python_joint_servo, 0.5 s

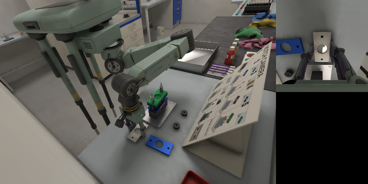R joints -21 104 81 130 74 88 -11, 477 -258 22, 0 0 -100, -99 14 0, 47. Torso joints 612. Base. Camera 722 -529 532, -46 62 -64, 86 48 -16
arm.servo_j([-0.367, 1.809, 1.416, 2.263, 1.293, 1.536, -0.195])
arm.gripper.move(0.047)
torso.move(0.612)
base.move(0.000, 0.000, 0.000)

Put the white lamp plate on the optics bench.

arm.servo_j([-0.369, 1.809, 1.416, 2.264, 1.294, 1.536, -0.193])
arm.gripper.move(0.060)
